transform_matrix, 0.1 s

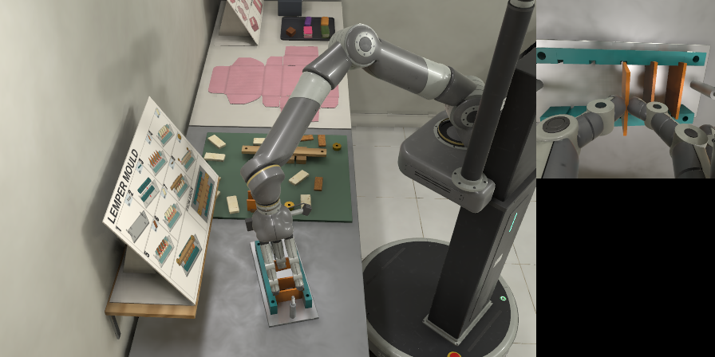R 200 606 92, -16 -3 -99, -81 58 11, 0, tips 0 -12 176, 30 110 169, 0 11 178, -30 100 173. Base. Camera -471 1307 1269, 52 -52 -68, -72 -70 -2
matrix: -0.569 -0.807 -0.156 0.200 -0.814 0.580 -0.034 0.606 0.118 0.107 -0.987 0.092; gripper: 0.000; thumb: 0.000 -0.012 0.176; index: 0.030 0.110 0.169; middle: 0.000 0.011 0.178; ring: -0.030 0.100 0.173
base: 0.000 0.000 0.000

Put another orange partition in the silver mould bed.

matrix: -0.573 -0.811 -0.116 0.198 -0.818 0.575 0.020 0.602 0.051 0.106 -0.993 0.078; thumb: 0.000 -0.007 0.174; index: 0.030 0.111 0.168; middle: 0.000 0.003 0.175
